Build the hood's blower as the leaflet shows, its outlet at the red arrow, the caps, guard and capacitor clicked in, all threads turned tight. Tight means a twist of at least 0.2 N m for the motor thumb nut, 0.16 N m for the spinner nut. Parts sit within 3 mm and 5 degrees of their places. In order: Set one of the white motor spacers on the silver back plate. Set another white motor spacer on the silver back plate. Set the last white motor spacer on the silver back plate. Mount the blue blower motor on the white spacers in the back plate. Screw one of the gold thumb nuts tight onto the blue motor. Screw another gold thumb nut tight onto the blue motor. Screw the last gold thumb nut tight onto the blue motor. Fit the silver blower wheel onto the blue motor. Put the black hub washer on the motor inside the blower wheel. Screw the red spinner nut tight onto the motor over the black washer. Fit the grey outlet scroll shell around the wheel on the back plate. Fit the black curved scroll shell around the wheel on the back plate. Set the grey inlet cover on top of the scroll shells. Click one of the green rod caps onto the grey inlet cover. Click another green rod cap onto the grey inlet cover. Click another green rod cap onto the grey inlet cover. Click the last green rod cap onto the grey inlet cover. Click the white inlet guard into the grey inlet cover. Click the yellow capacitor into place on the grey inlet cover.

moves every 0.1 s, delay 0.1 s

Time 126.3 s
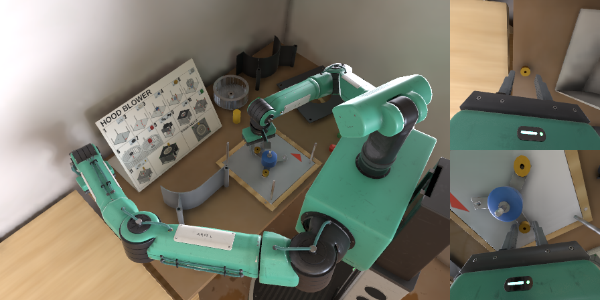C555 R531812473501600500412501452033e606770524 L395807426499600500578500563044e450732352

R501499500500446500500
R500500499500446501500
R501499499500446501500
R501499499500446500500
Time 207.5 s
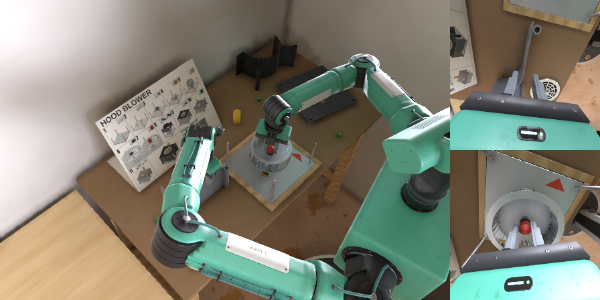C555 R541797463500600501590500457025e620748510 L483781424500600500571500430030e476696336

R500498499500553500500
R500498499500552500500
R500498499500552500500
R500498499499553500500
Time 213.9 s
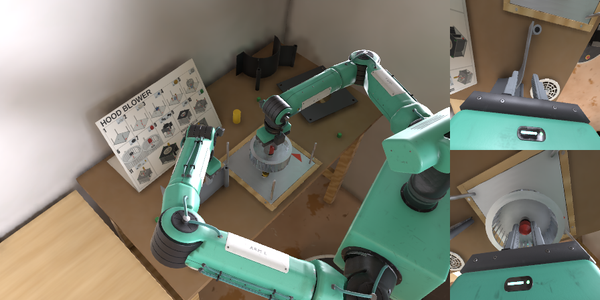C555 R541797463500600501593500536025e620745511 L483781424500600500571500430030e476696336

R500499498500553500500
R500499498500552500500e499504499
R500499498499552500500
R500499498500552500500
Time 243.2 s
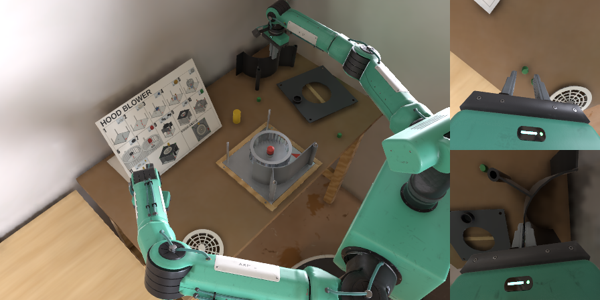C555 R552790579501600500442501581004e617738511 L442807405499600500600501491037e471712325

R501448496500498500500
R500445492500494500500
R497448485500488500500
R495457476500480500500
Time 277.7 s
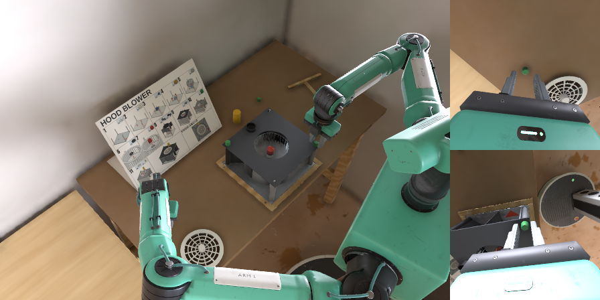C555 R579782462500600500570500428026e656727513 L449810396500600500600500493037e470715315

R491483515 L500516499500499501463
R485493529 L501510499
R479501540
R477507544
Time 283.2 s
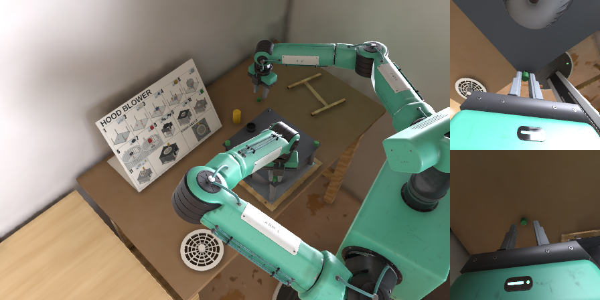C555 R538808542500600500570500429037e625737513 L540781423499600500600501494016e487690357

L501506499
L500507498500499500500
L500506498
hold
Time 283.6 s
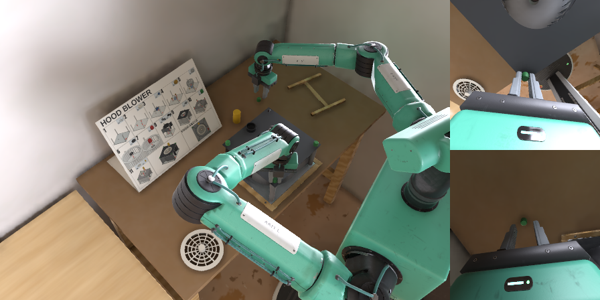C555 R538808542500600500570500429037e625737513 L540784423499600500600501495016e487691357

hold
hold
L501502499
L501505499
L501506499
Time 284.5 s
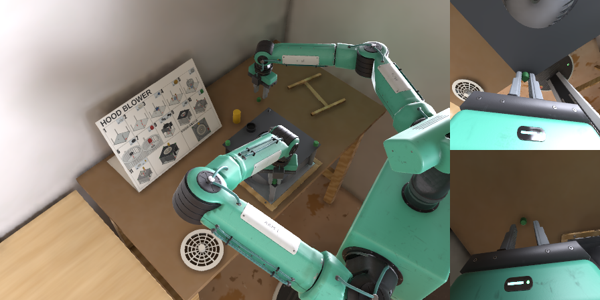C555 R538808542500600500570500429037e625737513 L540785423498600500600502495016e487692358

L501502499
L501499499
L501496499
hold
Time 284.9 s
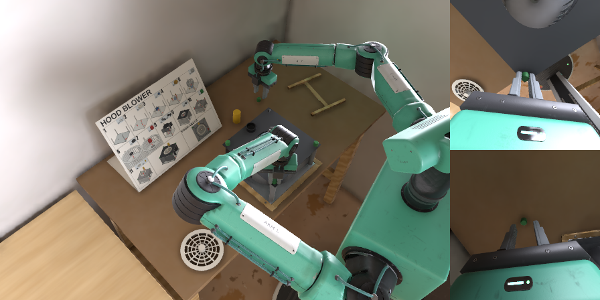C555 R538808542500600500570500429037e625737513 L540785423499600500600501495016e487692358

hold
L501496499501500500510
hold
hold
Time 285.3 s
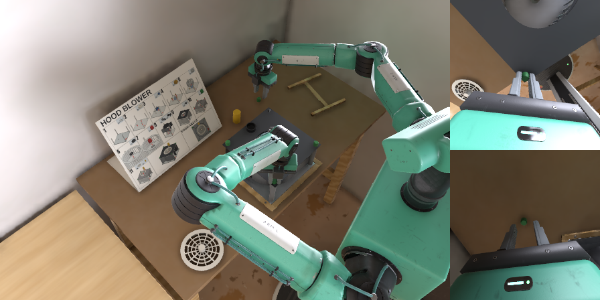C555 R538808542500600500570500429037e625737513 L540785423499600500600501495024e487692358

L500499498
hold
hold
hold
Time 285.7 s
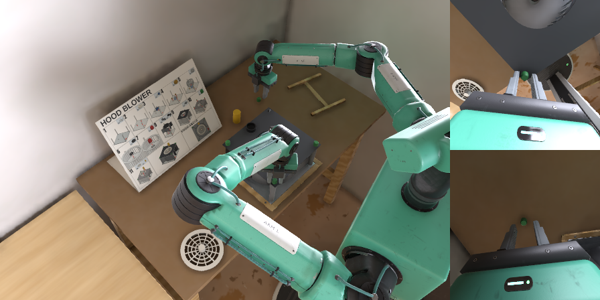C555 R538808542500600500570500429037e625737513 L540784423499600501600501495026e486692357

R499508499 L501489499
R497517499 L499481498e502489495
R497519499 L492483493
R498516499500500500463 L484491486
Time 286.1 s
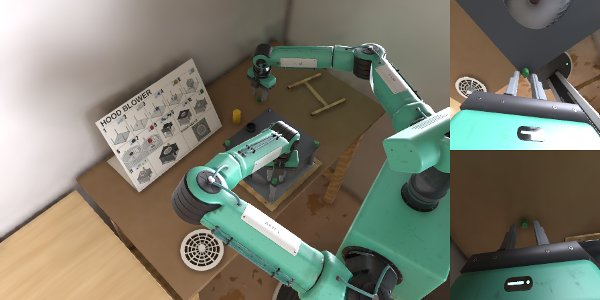C555 R537814542501600500570500429037e623740512 L538779422499600501600501495026e486688354

R500509499 L474501477
R500502498 L467511471
R500500498501500500500 L464516470e483510463
L464518470e486510464
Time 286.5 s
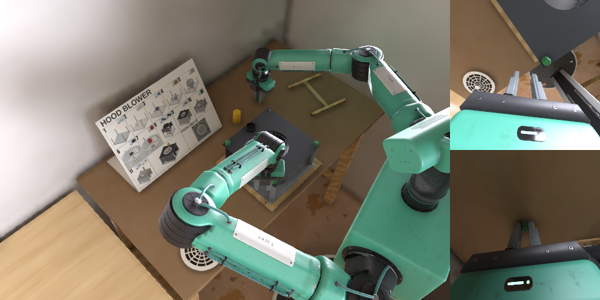C555 R537817542501600500570500429016e622741512 L525782412499600501600501495026e479691339

L464518470e487511464
L464518470499500500506e488513464
L464518471e490513464
L464519470500500500511e493514465
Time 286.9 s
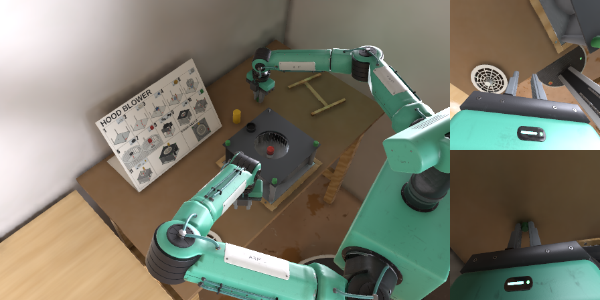C555 R537817542501600501570500429016e622741512 L508791399500600500600500495032e474696323

L464518471
L465518471500500501506
L464519470
L465518471
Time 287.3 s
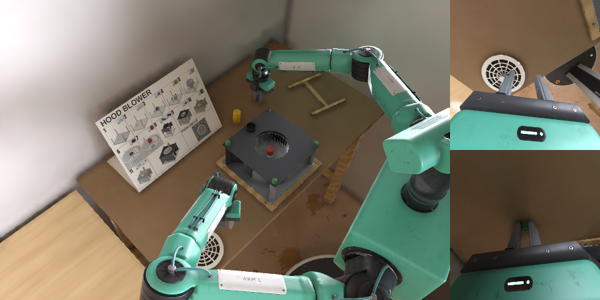C555 R537817542501600501570500429016e622741512 L492799387499600500600501494044e472702307

L468516473500499500500e499523467
L473514478
L485508487
L495502496
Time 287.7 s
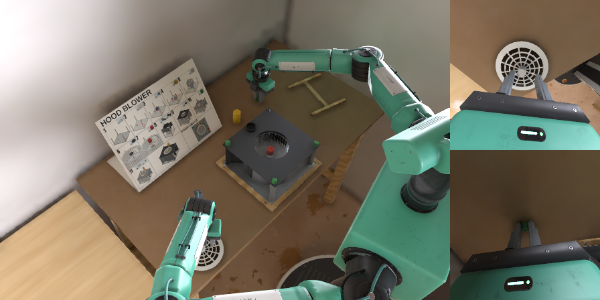C555 R537817542501600501570500429016e622741512 L481805378500600500600500495044e471708296

hold
hold
hold
L501499499
R501492499
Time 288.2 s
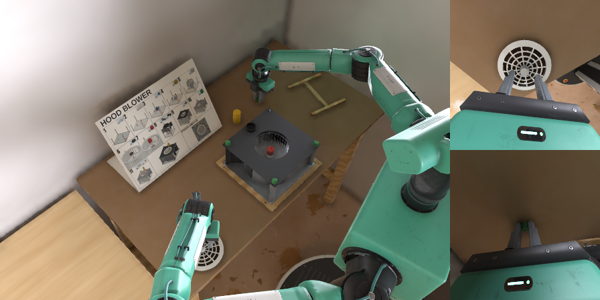C555 R537817542501600501570500429016e622741512 L481805378499600500600501495044e472709295

R501480499
R502465495
R503453488
R504450479
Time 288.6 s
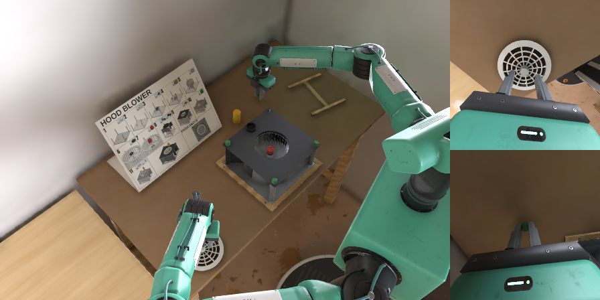C555 R537809541501600501570500429016e624738513 L481805378499600500600501495044e472709295

R505455470
R506463464
R506470461
R506476459
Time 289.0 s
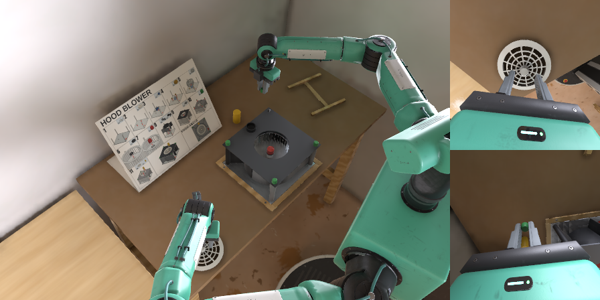C555 R538790529500600501570501429016e630731514 L481805378499600500600501495044e472709295

R507479457
R507483456e503491501
R507487456e499493500
R506494464
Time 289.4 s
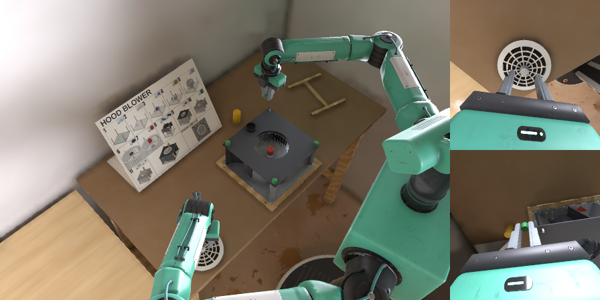C555 R541781509500600501570501429016e634727514 L481805378499600500600501495044e472709295

R503505478
R502510490
hold
hold
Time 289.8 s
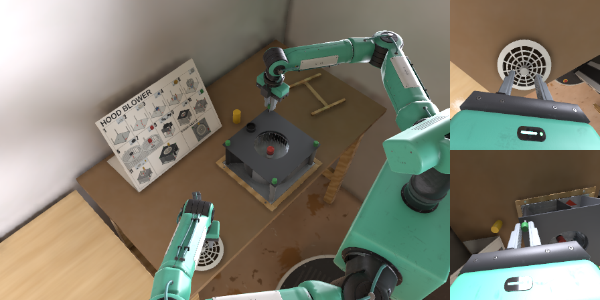C555 R542782501501600500570500429016e633728514 L481805378499600500600501495044e472709295

hold
hold
R500499499
R500501499
R500505499
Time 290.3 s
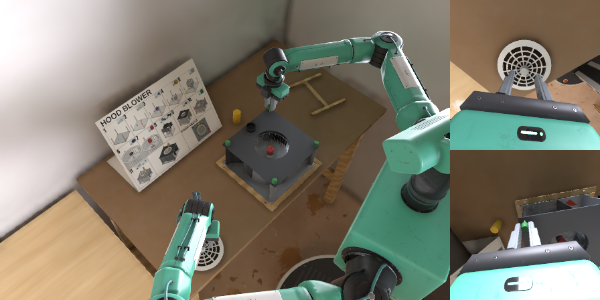C555 R542782501500600500570500429016e633728514 L481805378499600500600501495044e472709295

R501507499
R501507499
R501504499
R500502499
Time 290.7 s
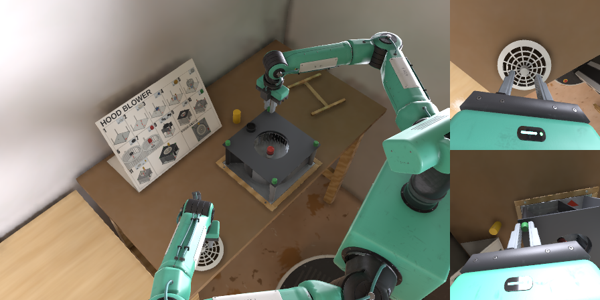C555 R542785501501600501570500429016e633729514 L481805378499600500600501495044e472709295

hold
hold
hold
R500501499
R500504499
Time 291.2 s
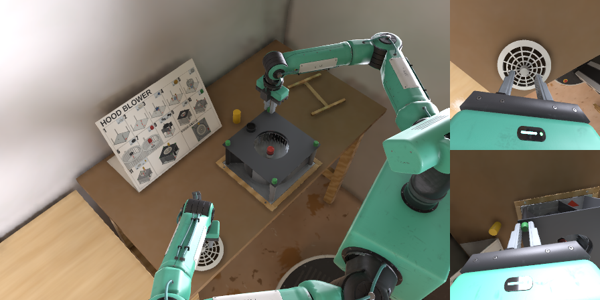C555 R542786501501600501570500429016e633729514 L481805378499600500600501495044e472709295

R500506499
R500508499
hold
hold
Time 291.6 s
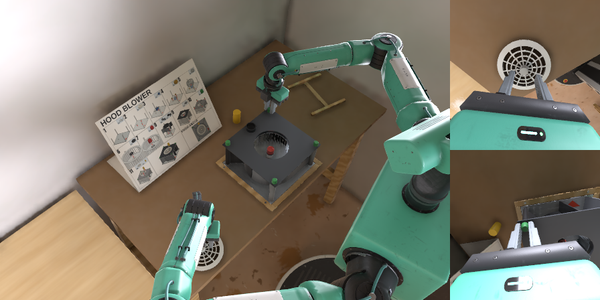C555 R542786501500600501570500429016e633729514 L481805378499600500600501495044e471709295

R500504499
R500501499
R500498499
R500496499
hold
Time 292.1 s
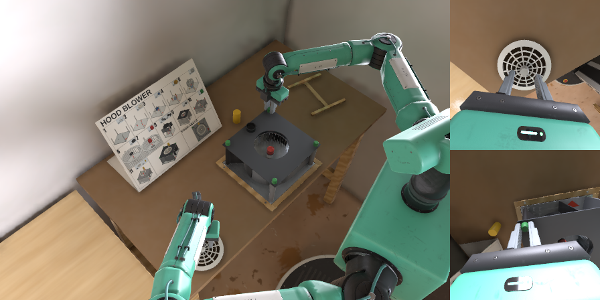C555 R542786501501600500570500429016e633729514 L481805378499600500600501495044e472709295

hold
R500495499500500501510
hold
hold
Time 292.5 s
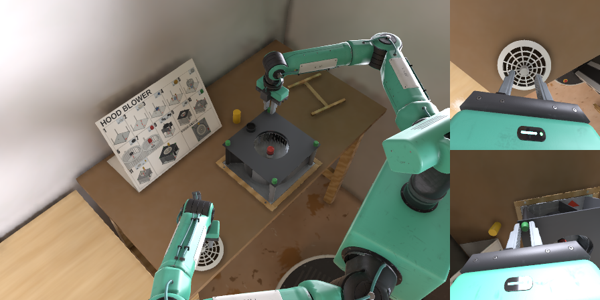C555 R542786501500600500570500429026e634729514 L481805378499600500600501495044e472709295

hold
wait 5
R501500499
hold
R501499499
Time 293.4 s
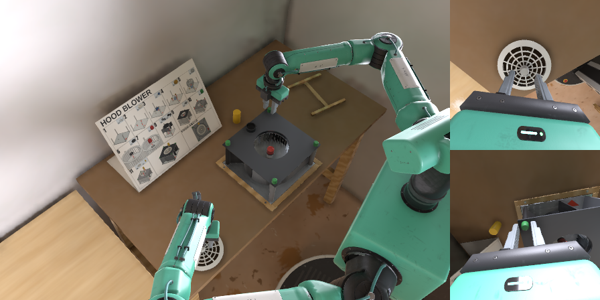C555 R542785501500600500570500429026e634729514 L481805378499600500600501495044e472709295

hold
R501497499 L501500499
R501488499 L500508499
R499479500 L499517499
R488481505 L499520499
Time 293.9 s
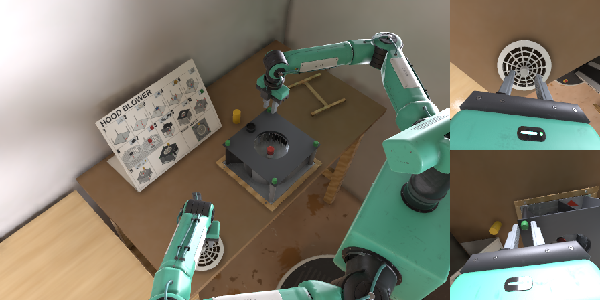C555 R542782501500600500570500429026e634728514 L480808378499600500600501495044e471711296

R476488511 L500517499500500500460
R468498514 L500510499500499500460
R466506515500500500512 L500503499500500500460
R467511515 L501499499500500500477
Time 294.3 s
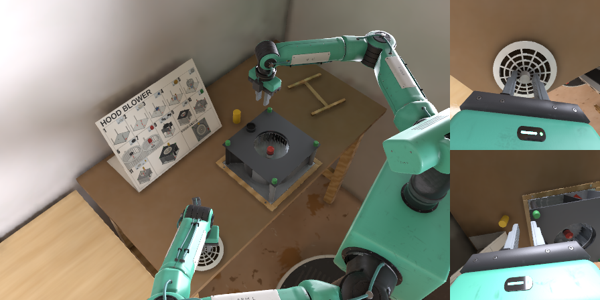C555 R533778505500600500570500429026e625727514 L480814378499600500600501496023e471714297

R469515514501500500518
R471525513e469508491
R473535513e471512490
R482537508
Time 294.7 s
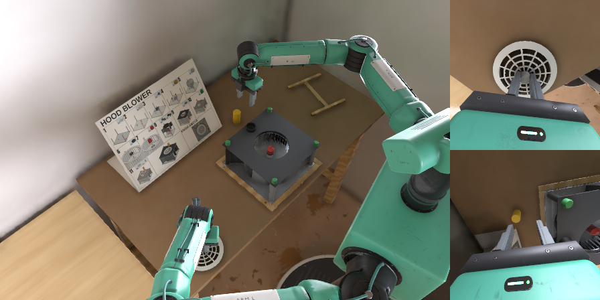C555 R519786512501600500570499429050e612730511 L480814378499600500600501496020e471714297

R493532503
R499517501
R501505500
hold
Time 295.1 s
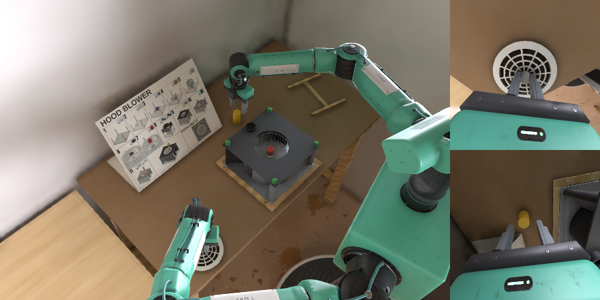C555 R514799515501600500570500429050e606735508 L480814378500600500600500496020e471714297

hold
L501486500
L502471502e502485496
L506459508e503478502
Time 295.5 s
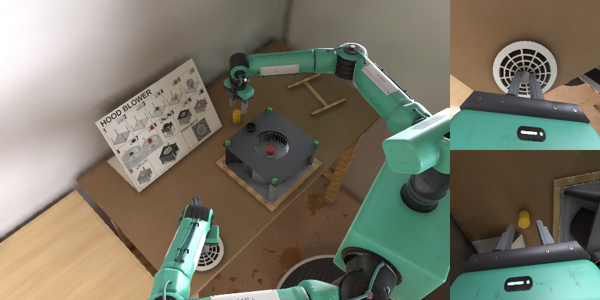C555 R514799515501600501570500429050e606735509 L480812378500600500600500496020e471713296

L511454514e503476509
L518457524
L523465533
L528475539
